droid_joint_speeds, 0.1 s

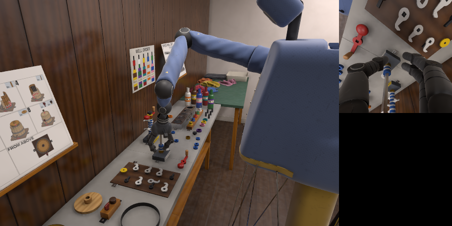R joints 106 3 -118 116 -69 -6 156, 607 90 117, 20 -9 -98, 71 70 8, 34, tips 0 -29 177, 15 27 178, -15 27 178. Torso joints 741. Base. Camera 10 971 736, 48 -80 -36, -86 -51 -1

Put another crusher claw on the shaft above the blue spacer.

[-0.28, -0.20, 0.12, -0.60, 0.09, 0.37, 0.01, 0.78, 0.000, 0.000, 0.000, 0.000, 0.000, 0.000, 0.000, 0.000, 0.000, 0.031, 0.000, 0.000, 0.00]
